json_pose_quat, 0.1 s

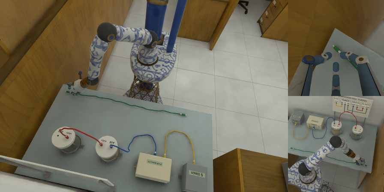R 377 -476 57, 1 -72 -69, 2 69 -72, 26, tips 0 -21 146, 18 11 147, -18 10 147. Base. Camera 951 82 1102, -52 -4 -85, -19 98 7
{"arm": {"position": [0.377, -0.476, 0.057], "rotation": [0.007, 0.007, 0.920, -0.393], "gripper": 0.026, "thumb": [0.000, -0.021, 0.146], "index": [0.018, 0.011, 0.147], "middle": [-0.018, 0.010, 0.147]}, "base": [0.000, 0.000, 0.000]}

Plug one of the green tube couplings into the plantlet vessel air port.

{"arm": {"position": [0.373, -0.481, 0.050], "rotation": [0.004, -0.007, 0.917, -0.400]}}
